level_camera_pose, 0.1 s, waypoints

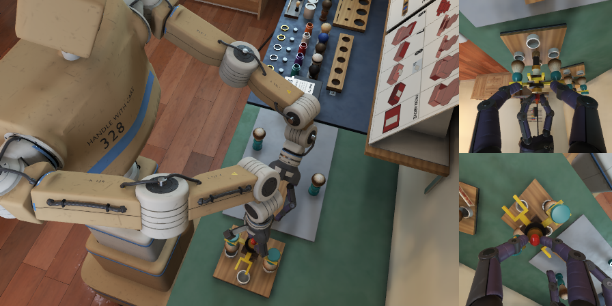R 89 983 361, 0 100 0, -38 0 92, 18, tips 0 -20 143, 0 15 143. L 132 992 451, -33 67 -66, 90 1 -44, 50, tips 0 33 146, 0 -33 147. Base. Camera 1151, 2 84 54, 100 -2 0
R522746340500600500462500592018t500500500i500500500 L533748363467567434590501456050t500500500i500500500 B500500500

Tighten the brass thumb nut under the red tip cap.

R522749340501600500461500592040t500491503i500514504 L530752359467567434590500455050
